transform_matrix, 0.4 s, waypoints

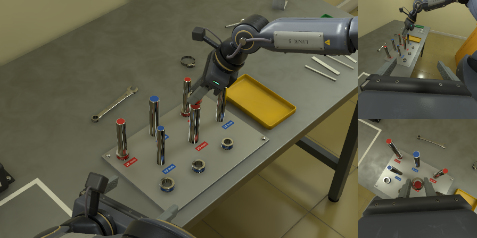R 660 -215 160, 40 32 -86, 61 -79 0, 34. L 410 135 297, 29 -87 -40, -95 -32 1, 110. Camera -96 505 1100, 53 -47 -70, -65 -76 2
right matrix: 0.677 0.615 0.405 0.660 0.527 -0.789 0.316 -0.215 0.514 -0.001 -0.858 0.160; gripper: 0.034
left matrix: 0.133 -0.946 0.294 0.410 -0.374 -0.323 -0.869 0.135 0.918 0.006 -0.397 0.297; gripper: 0.110

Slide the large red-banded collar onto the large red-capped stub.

right matrix: 0.674 0.621 0.400 0.658 0.532 -0.784 0.320 -0.216 0.513 -0.003 -0.859 0.148; gripper: 0.024
left matrix: 0.133 -0.946 0.295 0.410 -0.374 -0.323 -0.869 0.136 0.918 0.005 -0.397 0.297
